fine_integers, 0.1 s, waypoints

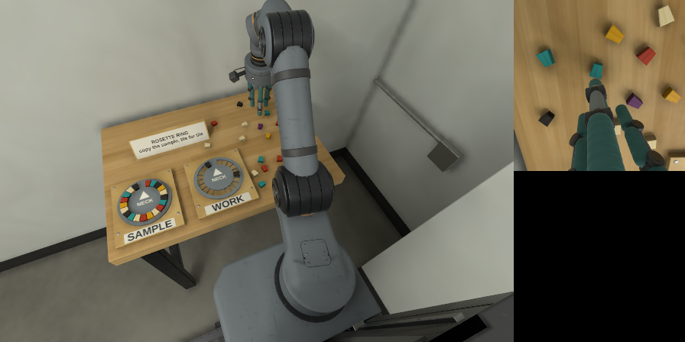R 667 -129 58, 10 -2 -99, -76 -65 -6, 42. Base. Head -22 56. Camera 6 142 681, 52 -21 -83, -37 -93 0
66694,-12886,5770,-28273,13104,-1614,4197,0,0,0,-3766,9741

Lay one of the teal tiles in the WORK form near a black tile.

73467,-17770,5288,-29064,11271,-2511,4196,-4,4,4,-3750,9714
